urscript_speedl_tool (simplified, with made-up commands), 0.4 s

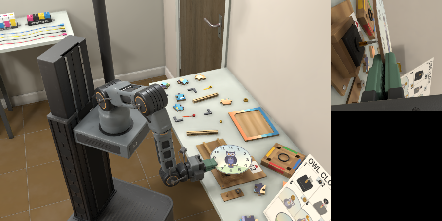R 155 1167 1140, 95 0 31, 0 -100 0, 2. Base. Camera 1265, -2 61 79, 100 3 0

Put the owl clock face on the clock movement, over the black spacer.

speedl(in_tool([0.000, -0.051, -0.001, 0.00, 0.00, 0.00]), a=5)
rq_move(255)
set_base([0.000, 0.000, 0.000])
